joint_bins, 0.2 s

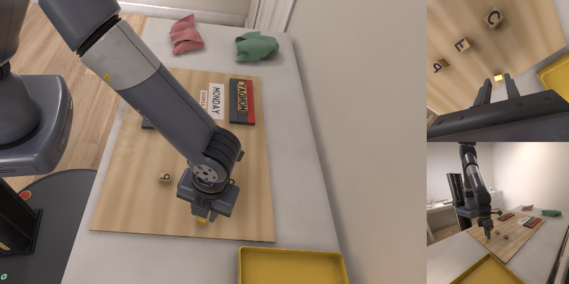R joints 30 51 80 0 48 -91, 492 -248 59, 0 0 -100, 87 -49 0, 30. Torso joints 521. Camera 414 -495 647, 17 59 -79, 98 -15 10

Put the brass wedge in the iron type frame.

128 133 128 128 123 125 69 128
